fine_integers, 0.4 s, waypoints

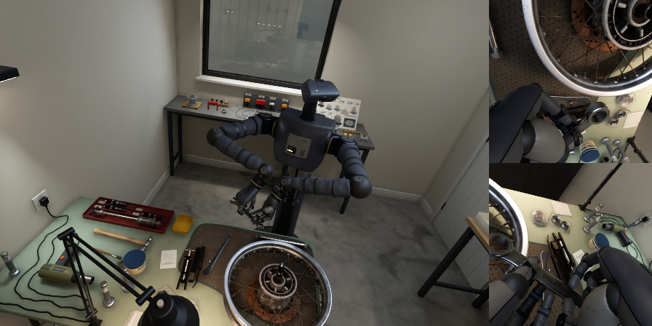R 526 -89 273, 0 0 -100, 91 -42 0, 6, tips 18 31 107, 19 61 109, 6 43 65, -10 41 58, -21 40 53. L 552 -28 279, 83 -51 -20, 15 -15 98, 0, tips 17 -39 123, 21 -54 127, 5 -53 125, -13 -53 122, -27 -47 108. Base. Camera 1413 246 1157, -78 -32 -54, -45 89 11
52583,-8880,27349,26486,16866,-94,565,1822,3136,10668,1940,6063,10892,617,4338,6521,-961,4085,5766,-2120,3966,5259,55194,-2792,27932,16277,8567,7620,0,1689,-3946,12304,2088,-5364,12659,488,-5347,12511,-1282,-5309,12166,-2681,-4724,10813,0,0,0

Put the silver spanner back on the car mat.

52575,-8836,27329,26453,16961,60,0,1869,3956,10225,2049,4953,10320,616,4388,6352,-1008,4263,5561,-2146,4129,5087,55179,-2870,28044,16199,8614,7559,714,1706,-3478,12340,2086,-5806,12680,647,-5840,12527,-1309,-5777,12185,-2776,-5219,10810,25,0,-10
